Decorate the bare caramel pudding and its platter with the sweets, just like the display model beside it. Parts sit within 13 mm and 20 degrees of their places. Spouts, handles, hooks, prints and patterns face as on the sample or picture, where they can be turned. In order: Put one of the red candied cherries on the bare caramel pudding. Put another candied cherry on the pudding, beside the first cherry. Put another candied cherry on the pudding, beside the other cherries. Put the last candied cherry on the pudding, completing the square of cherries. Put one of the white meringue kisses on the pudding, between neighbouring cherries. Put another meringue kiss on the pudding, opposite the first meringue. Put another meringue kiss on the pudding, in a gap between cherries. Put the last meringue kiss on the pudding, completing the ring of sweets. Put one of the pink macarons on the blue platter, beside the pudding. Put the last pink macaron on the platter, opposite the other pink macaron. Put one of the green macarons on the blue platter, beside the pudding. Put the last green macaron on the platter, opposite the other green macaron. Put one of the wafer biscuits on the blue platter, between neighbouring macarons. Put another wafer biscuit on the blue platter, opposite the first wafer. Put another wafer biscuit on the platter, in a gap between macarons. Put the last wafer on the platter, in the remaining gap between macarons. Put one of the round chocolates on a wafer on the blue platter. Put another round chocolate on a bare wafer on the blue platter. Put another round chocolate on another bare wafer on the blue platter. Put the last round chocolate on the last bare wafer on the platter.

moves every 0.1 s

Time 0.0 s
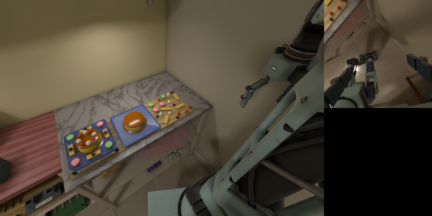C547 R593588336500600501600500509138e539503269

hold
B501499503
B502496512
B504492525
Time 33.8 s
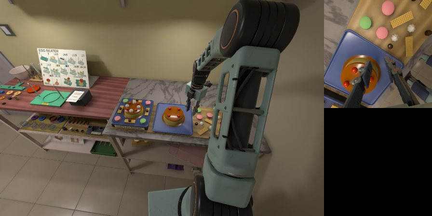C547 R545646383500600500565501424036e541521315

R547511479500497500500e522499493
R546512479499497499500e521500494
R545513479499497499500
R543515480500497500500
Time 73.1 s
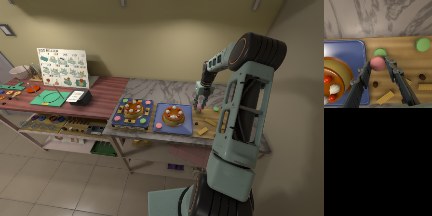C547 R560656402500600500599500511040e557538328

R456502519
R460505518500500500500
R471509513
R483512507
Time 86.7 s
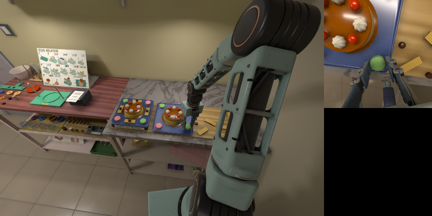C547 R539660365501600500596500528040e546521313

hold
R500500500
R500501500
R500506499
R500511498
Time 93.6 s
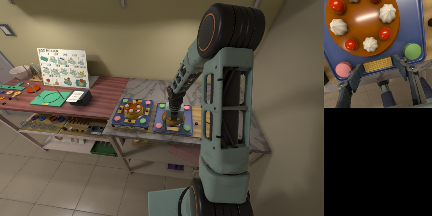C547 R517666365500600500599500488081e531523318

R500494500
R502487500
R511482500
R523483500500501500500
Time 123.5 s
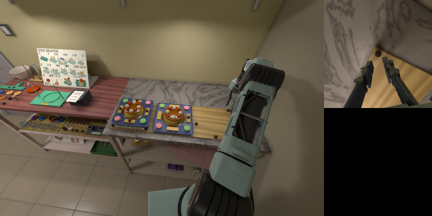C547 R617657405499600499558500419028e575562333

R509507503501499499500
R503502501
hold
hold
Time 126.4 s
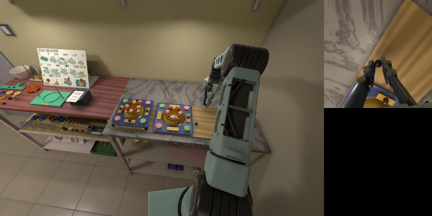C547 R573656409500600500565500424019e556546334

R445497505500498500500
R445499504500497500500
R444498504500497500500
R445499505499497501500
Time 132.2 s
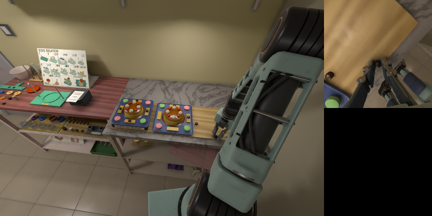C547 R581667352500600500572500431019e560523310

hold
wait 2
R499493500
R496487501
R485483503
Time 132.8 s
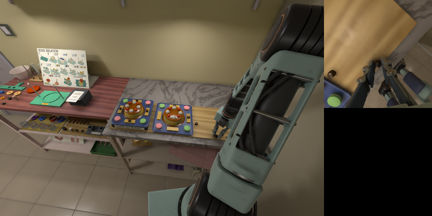C547 R581664353500600500572500431019e559522309

R473483505
R462485507
R454488509
R450492509
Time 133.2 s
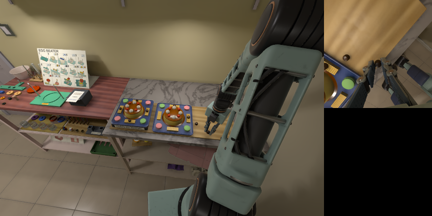C547 R568659355500600500572500430019e549517307

R449494510
R450495510e480498501
R451496510
R450498510
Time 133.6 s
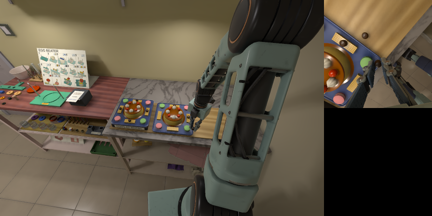C547 R543655360500600500572500430019e539516307

R450499510
R451502509
R456504508
R467507506
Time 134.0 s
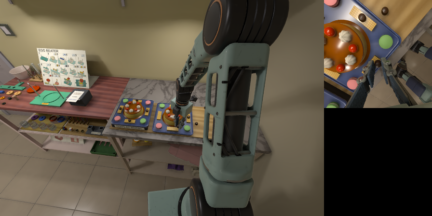C547 R523656364500600500572500430019e529517310

R480509504
R491507502
hold
hold
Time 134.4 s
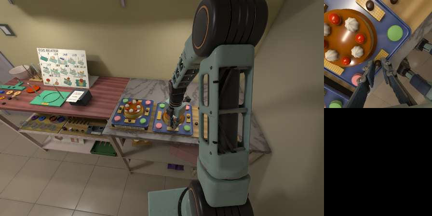C547 R517659365500600500572500430019e527519313

hold
R500506500
R499511500
R500510500
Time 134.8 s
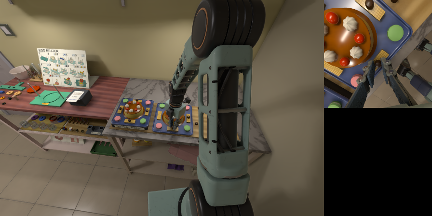C547 R517661365500600500572500430019e527520314

R500505501500500500509
hold
R500500500
hold
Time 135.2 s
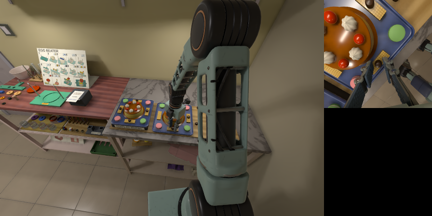C547 R517662365500600500572500430028e526521315

hold
hold
R500494500
R500487500
R503479501
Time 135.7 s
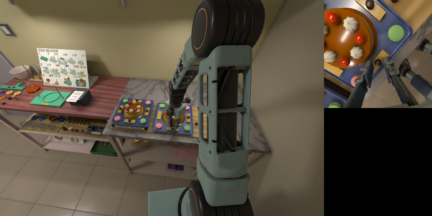C547 R517660365500600500572500430028e527520314

R509474503500501500500
R522477507500505500500
R535485510500509500500
R542495512500512500500
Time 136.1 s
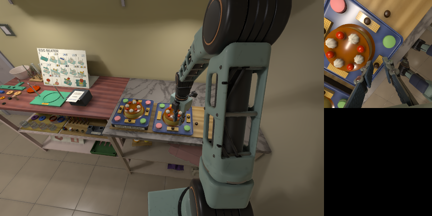C547 R526650368500600500567500426028e531516309

R543501513500514500500
R543506512500516500500
R543509512500516499500
R540512512500516499500
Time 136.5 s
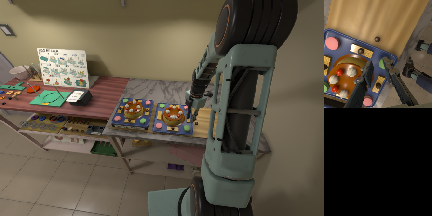C547 R543652372499600500551500414028e537519313

R535514511500515499500e516513515
R525515507500514500500e513511513
R515513504500511500500
R505508502501506499500
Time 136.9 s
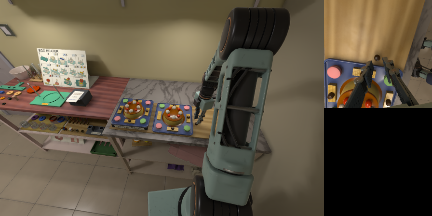C547 R556659376499600499529500404028e542525319

hold
hold
R500499500500500500500
hold
R500501500
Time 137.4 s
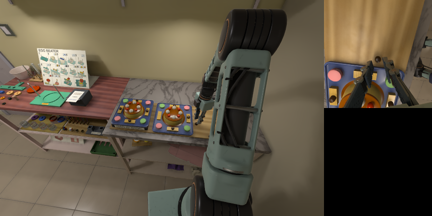C547 R557659377500600500528500404028e542525319

R500509500
R501518500
R501519500
R500514499
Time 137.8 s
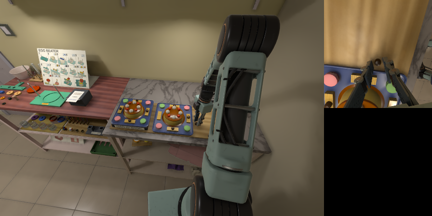C547 R557665376500600500528500404028e542528322

R500508499
R500504500
hold
hold
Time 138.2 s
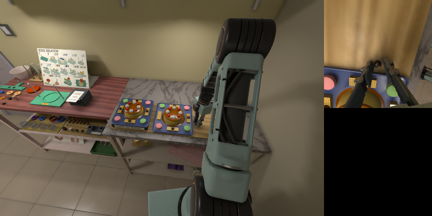C547 R557667376500600500528500404028e543529323

R500500500500500500490
hold
hold
hold
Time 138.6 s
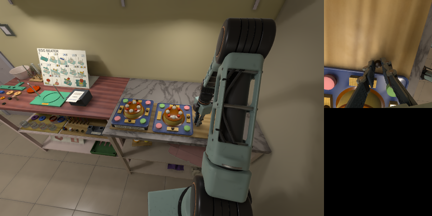C547 R557667376500600500528500404019e543529323

hold
hold
R499493500
R499486500
R495476501
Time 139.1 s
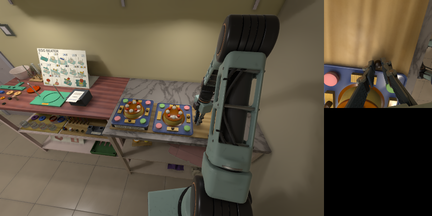C547 R557663376500600500528500404019e542527322

R490470503
R479466506
R469467508
R462471510
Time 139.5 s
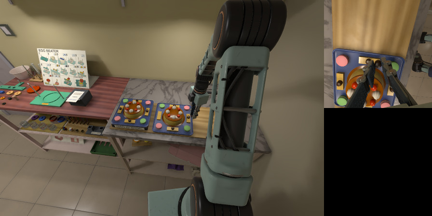C547 R548651379500600500528500404019e536521315

R459476510
R456481511
R454484512
R454488512
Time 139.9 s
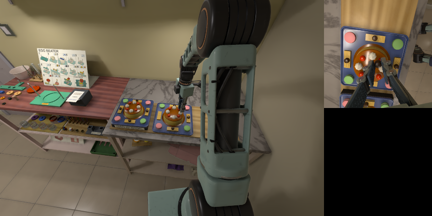C547 R529641384500600500528500404019e528519313

R454491512
R453496512
R453503512
R456514511500500500500
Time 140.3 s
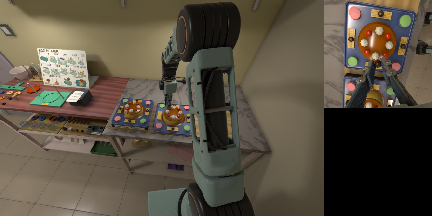C547 R507640390500600500528500404019e519522316

R461523510e484518517
R471533507
R483538504
R491533502
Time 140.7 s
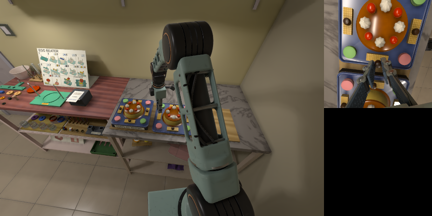C547 R496655392500600499528499404019e513531324

R497523501
R500511500
hold
R500500500
hold
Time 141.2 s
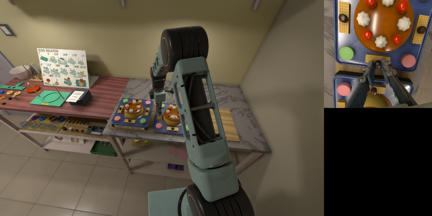C547 R495659393500600500528500404019e512534327

R500501500
R500506500
R501512501
R501510501
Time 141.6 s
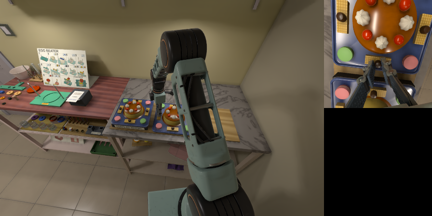C547 R495662393500600500528500404019e512535328

R500505500500500500509
hold
hold
hold
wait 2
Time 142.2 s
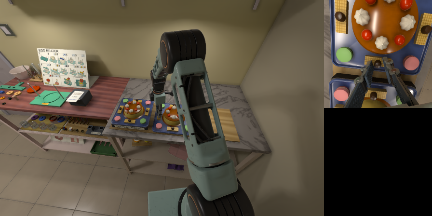C547 R495663393500600500528500404028e512536328

R500493500
R501484501
R505473502500495500500
R509465503500490500500
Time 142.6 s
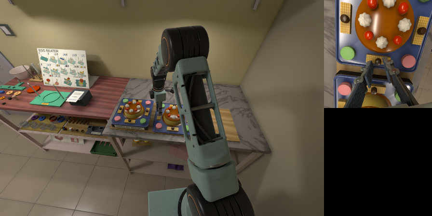C547 R496656393500600500530500405028e513533326

R515457504500486500500
R520453505500485500540
R522453506500484500540
R522457507499483500540
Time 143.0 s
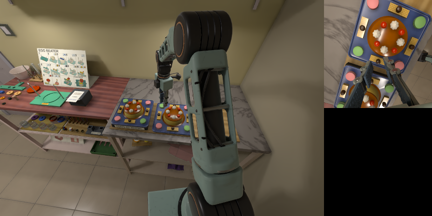C547 R504637395500600501551501414036e520525319

R518470506499485500540
R514483504499488500540
R507493502500493500540
R502498501500497500540
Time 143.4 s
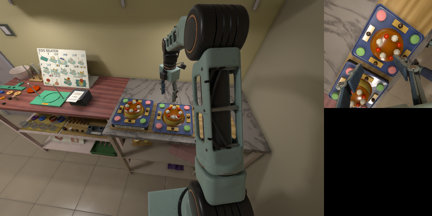C547 R510627397500600500565500424090e524523317

R500500500500500500540
R500501500500501500534
hold
hold
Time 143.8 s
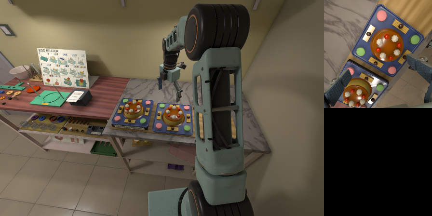C547 R510628397500600500565500424138e524523317

hold
hold
hold
hold
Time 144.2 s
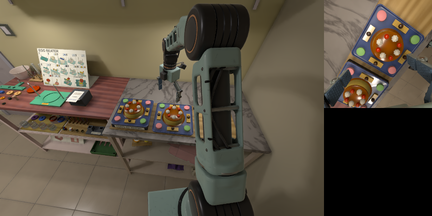C547 R510628397500600500565500424138e524523317

hold
hold
hold
hold
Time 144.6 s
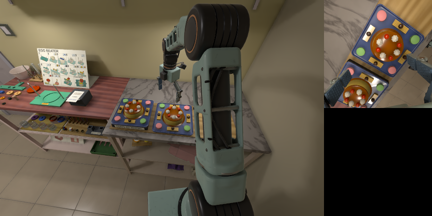C547 R510628397500600500565500424138e524523317

done
